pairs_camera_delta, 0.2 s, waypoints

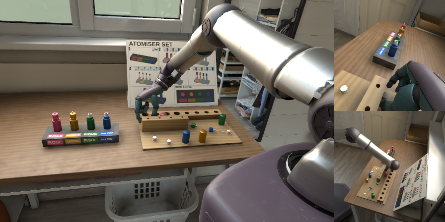R -79 32 859, -5 99 11, -97 -2 -24, 14, tips 15 26 125, 15 67 125, 7 43 74, -10 40 66, -22 39 59. Camera 479, 7 -88 -47

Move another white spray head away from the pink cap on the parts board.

position x=-1 y=+12 z=+6 rotation rx=+0.1 ry=+0.0 rz=+0.1 grip=+1 thumb thumb_x=+0 thumb_y=+0 thumb_z=+0 index index_x=+0 index_y=+0 index_z=+0 middle middle_x=+0 middle_y=+0 middle_z=-1 ring ring_x=+0 ring_y=+0 ring_z=+0 little little_x=+0 little_y=+0 little_z=+0
